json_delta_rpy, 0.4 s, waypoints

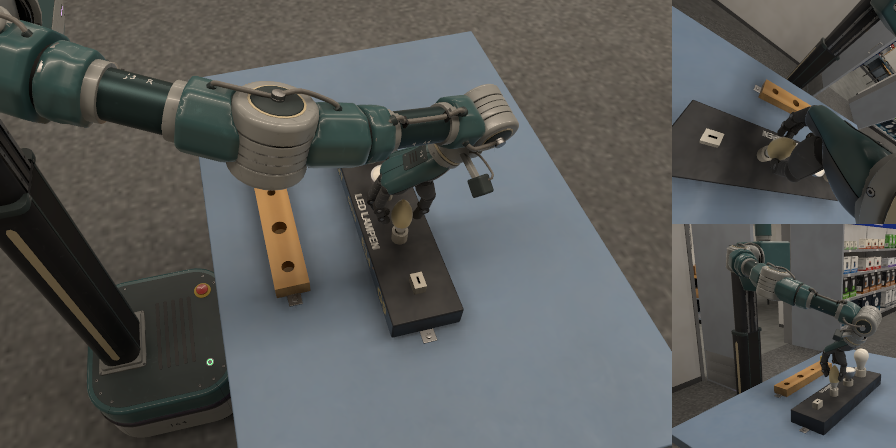R 564 -236 117, 0 0 -100, -98 20 0, 36, tips 15 21 124, 24 73 125, 7 72 125, -10 40 66, -21 39 60. Base. Camera 347 -770 874, 12 58 -81, 97 -23 -2

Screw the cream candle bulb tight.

{"arm": {"position": {"x": 0.0, "y": -0.1, "z": 0.0}, "grip": 0.30, "thumb": {"thumb_x": 0.0, "thumb_y": 0.3, "thumb_z": 0.1}, "index": {"index_x": 0.0, "index_y": -7.3, "index_z": 0.0}, "middle": {"middle_x": 0.0, "middle_y": -7.1, "middle_z": 0.0}, "ring": {"ring_x": 0.0, "ring_y": 0.1, "ring_z": 0.0}, "little": {"little_x": 0.3, "little_y": -0.1, "little_z": 0.1}}, "base": {"forward": -0.1, "left": -0.3, "turn_left": 0.0}}
